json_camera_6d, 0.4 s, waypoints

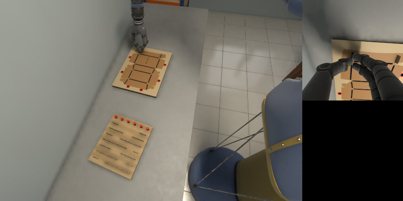R -82 -380 1204, -1 60 80, 95 26 -18, 0, tips 0 -11 176, 15 9 177, -15 9 178. Base. Camera 904, -4 -50 -86
{"arm": {"position": [-0.082, -0.380, 1.204], "rotation": [0.314, -0.757, 0.572, 0.949, 0.256, -0.183], "gripper": 0.000, "thumb": [0.000, -0.011, 0.176], "index": [0.015, 0.009, 0.177], "middle": [-0.015, 0.009, 0.178]}, "base": [0.000, 0.000, 0.000]}

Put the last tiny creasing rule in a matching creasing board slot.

{"arm": {"position": [-0.082, -0.374, 1.214], "rotation": [0.314, -0.758, 0.572, 0.949, 0.256, -0.183], "gripper": 0.000, "thumb": [0.000, -0.003, 0.172], "index": [0.015, 0.003, 0.175], "middle": [-0.015, 0.002, 0.176]}, "base": [0.000, 0.000, 0.000]}
